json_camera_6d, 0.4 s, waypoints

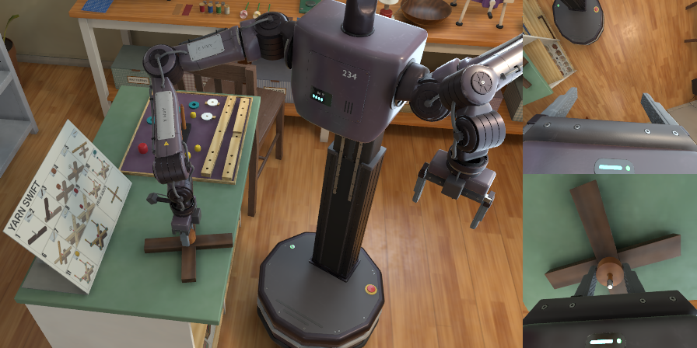R -216 179 1508, -1 69 72, 12 -72 69, 43. L 371 69 1038, -1 69 72, 83 41 -38, 110. Base. Camera 2084, 1 -69 -72
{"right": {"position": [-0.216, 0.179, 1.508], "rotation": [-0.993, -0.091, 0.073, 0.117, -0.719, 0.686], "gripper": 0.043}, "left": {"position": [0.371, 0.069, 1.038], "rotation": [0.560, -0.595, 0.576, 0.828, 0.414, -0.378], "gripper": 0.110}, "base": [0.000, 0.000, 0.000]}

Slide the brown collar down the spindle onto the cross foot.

{"right": {"position": [-0.216, 0.186, 1.516], "rotation": [-0.993, -0.091, 0.073, 0.117, -0.719, 0.685], "gripper": 0.057}, "left": {"position": [0.371, 0.069, 1.038], "rotation": [0.560, -0.595, 0.576, 0.828, 0.413, -0.378], "gripper": 0.110}, "base": [0.000, 0.000, 0.000]}
